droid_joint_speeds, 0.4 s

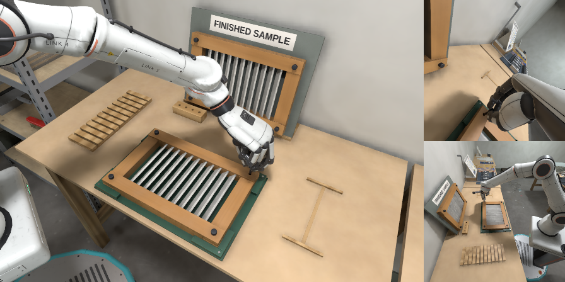R joints 5 38 89 -66 50 72, 739 -176 94, -6 -10 -99, 57 -82 5, 4, tips 21 55 176, 34 80 178, 9 80 178, -14 61 80, -31 60 73. Torso joints 533. Base. Camera 335 -557 736, 40 57 -71, 82 -58 0

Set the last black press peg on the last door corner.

[0.00, 0.03, 0.01, -0.03, -0.03, 0.06, 1.00, 0.000, 0.000, 0.000, 0.000, 0.000, 0.000, 0.000, 0.000, 0.000, 0.000, 0.000, 0.000, 0.000, 0.000, 0.000, 0.000, 0.000, 0.000, 0.000]
